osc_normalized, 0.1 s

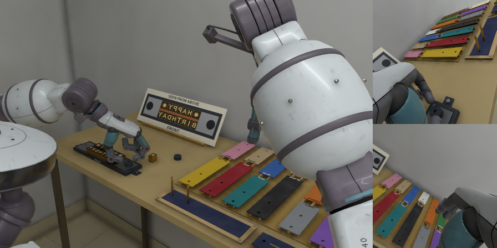R 651 -320 286, 0 0 -100, 100 0 0, 119, tips 21 -14 152, 30 130 154, 6 130 155. L 665 152 28, 1 -7 -100, -77 64 -6, 15, tips 26 -33 133, 26 -82 135, 9 -56 79. Base. Camera 24 -616 562, 71 59 -38, 64 -77 1

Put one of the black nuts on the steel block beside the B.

[0.000, 0.000, 0.000, 0.000, 0.000, 0.000, -1.00, 0.000, 0.000, 0.000, 0.000, 0.000, 0.000, 0.000, 0.000, 0.000, 0.001, 0.001, 0.054, 0.000, 0.000, 0.000, 0.67, 0.000, 0.000, 0.000, -0.001, 0.011, -0.002, 0.000, 0.002, 0.011, 0.000, 0.000, 0.000]
